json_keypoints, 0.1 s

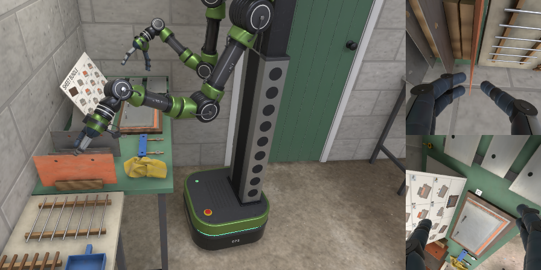R 468 -319 990, 31 24 -92, -86 -34 -38, 126, tips 0 -75 145, 12 74 146, -12 74 147. L 707 381 978, 61 -7 -79, 14 99 2, 22, tips 0 20 145, 12 -19 146, -12 -20 146. Base. Camera 536 1246 1583, -24 -80 -56, -97 25 5
{"right": {"points": [430.7, -347.2, 1100.2, 531.2, -294.4, 1017.5, 405.2, -343.4, 962.1], "thumb": [0.0, -75.1, 145.3], "index": [11.5, 73.9, 146.5], "middle": [-11.5, 74.2, 146.7]}, "left": {"points": [634.0, 389.2, 1073.0, 710.3, 401.7, 978.8, 704.5, 360.0, 978.0], "thumb": [0.0, 19.7, 145.4], "index": [11.5, -19.5, 146.2], "middle": [-11.5, -19.6, 146.4]}, "base": [0.0, 0.0, 0.000]}

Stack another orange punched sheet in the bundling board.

{"right": {"points": [430.9, -347.1, 1100.1, 531.4, -294.3, 1017.4, 405.4, -343.2, 962.0], "thumb": [0.0, -75.7, 145.2], "index": [11.5, 73.7, 146.5], "middle": [-11.5, 74.6, 146.1]}, "left": {"points": [646.3, 384.7, 1047.9, 722.6, 395.3, 954.2, 717.7, 360.6, 952.9], "thumb": [0.0, 15.7, 145.4], "index": [11.5, -15.5, 146.2], "middle": [-11.5, -14.6, 146.4]}}
